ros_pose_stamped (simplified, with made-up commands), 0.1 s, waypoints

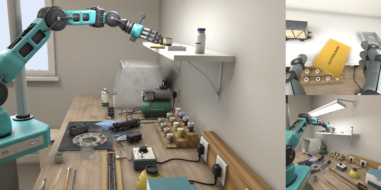R 318 668 508, 73 55 -40, 65 -73 19, 95, tips 0 -56 121, 19 54 124, 0 54 124, -19 55 123. Camera 1089 -433 565, -59 77 -24, 79 61 3
pose: {position: {x: 0.3176, y: 0.6685, z: 0.5084}, orientation: {x: -0.762, y: -0.348, z: -0.534, w: 0.116}}
gripper: {position: 0.0952}
thumb: {thumb_x: 0.0000, thumb_y: -0.0561, thumb_z: 0.1214}
index: {index_x: 0.0193, index_y: 0.0539, index_z: 0.1235}
middle: {middle_x: 0.0000, middle_y: 0.0539, middle_z: 0.1235}
ring: {ring_x: -0.0193, ring_y: 0.0547, ring_z: 0.1233}

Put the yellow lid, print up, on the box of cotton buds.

pose: {position: {x: 0.3156, y: 0.6698, z: 0.5079}, orientation: {x: -0.773, y: -0.319, z: -0.541, w: 0.093}}
gripper: {position: 0.0956}
index: {index_x: 0.0193, index_y: 0.0542, index_z: 0.1234}
middle: {middle_x: 0.0000, middle_y: 0.0542, middle_z: 0.1235}
ring: {ring_x: -0.0193, ring_y: 0.0552, ring_z: 0.1233}
